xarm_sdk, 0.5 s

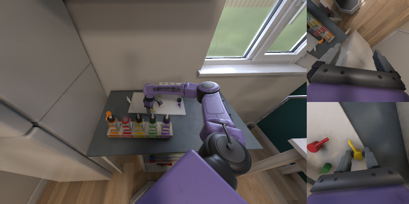R 538 -346 22, 0 0 -100, -49 87 0, 40. L 380 249 534, 0 0 -100, 0 100 0, 94. Base. Head -38 46. Camera 114 -49 652, 55 -43 -72, -61 -79 0
right.set_servo_cartesian([538.1, -346.4, 22.4, 179.8, -0.1, -150.6])
right.set_gripper_position(360)
left.set_servo_cartesian([379.5, 249.5, 533.5, 179.9, 0.1, -180.0])
left.set_gripper_position(850)
base.move(0.0, 0.0, 0.0)
head.move(-37.9, 46.1)

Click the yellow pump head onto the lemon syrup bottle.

right.set_servo_cartesian([537.7, -345.5, 26.7, 180.1, 0.0, -151.4])
right.set_gripper_position(0)
left.set_servo_cartesian([379.4, 249.6, 533.5, 179.9, 0.1, -180.0])
